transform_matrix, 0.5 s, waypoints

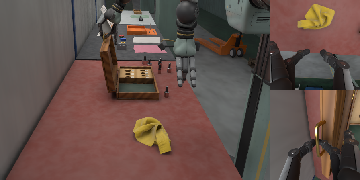R 785 -123 294, 50 1 -86, -86 0 -50, 0, tips 0 -5 143, 23 84 143, 0 10 148, -23 84 143. L 450 420 258, 0 0 -100, 0 -100 0, 28, tips 0 24 145, 23 -101 131, 0 -22 147, -23 -101 131. Base. Camera 654 1370 611, -3 -92 -40, -100 2 2
right matrix: 0.007 -0.863 0.505 0.785 -1.000 -0.005 0.006 -0.123 -0.003 -0.505 -0.863 0.294; gripper: 0.000; thumb: 0.000 -0.005 0.143; index: 0.023 0.084 0.143; middle: 0.000 0.010 0.148; ring: -0.023 0.084 0.143
left matrix: 1.000 0.000 -0.002 0.450 0.000 -1.000 0.000 0.420 -0.002 0.000 -1.000 0.258; gripper: 0.028; thumb: 0.000 0.024 0.145; index: 0.023 -0.101 0.131; middle: 0.000 -0.022 0.147; ring: -0.023 -0.101 0.131
base: 0.000 0.000 0.000

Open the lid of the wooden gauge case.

right matrix: 0.007 -0.865 0.501 0.784 -1.000 -0.005 0.005 -0.123 -0.002 -0.501 -0.865 0.293; gripper: 0.022; thumb: 0.000 -0.019 0.144; index: 0.023 0.094 0.137; middle: 0.000 0.021 0.146; ring: -0.023 0.094 0.137
left matrix: 1.000 0.000 -0.002 0.450 0.000 -1.000 0.001 0.420 -0.002 -0.001 -1.000 0.258; thumb: 0.000 0.023 0.145; index: 0.023 -0.103 0.129; ring: -0.023 -0.103 0.129
